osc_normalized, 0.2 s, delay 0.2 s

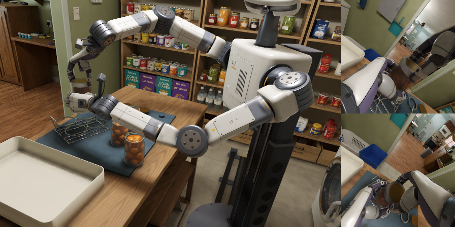R 720 -179 272, 0 1 -100, 80 -60 0, 65, tips 15 7 125, 24 87 126, 7 87 126, -10 43 56, -22 42 50. L 720 -179 207, -1 -97 -26, -100 1 0, 72, tips 14 -3 124, 21 -90 126, 4 -91 126, -13 -91 122, -27 -87 109. Base. Camera 612 801 623, -24 -86 -45, -97 23 8

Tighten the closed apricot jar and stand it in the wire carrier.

[0.000, 0.000, 0.000, 0.002, 0.002, -0.007, -0.05, -0.013, -0.005, 0.002, 0.000, 0.000, 0.000, -0.006, 0.006, 0.006, 0.000, 0.000, 0.000, 0.000, 0.000, 0.000, 0.000, 0.000, 0.000, 0.000, 0.000, 0.000, -0.84, -0.001, 0.034, 0.000, 0.000, -0.010, 0.001, 0.000, -0.010, 0.000, 0.000, -0.020, 0.000, -0.001, -0.050, -0.019, 0.000, 0.000, 0.000]
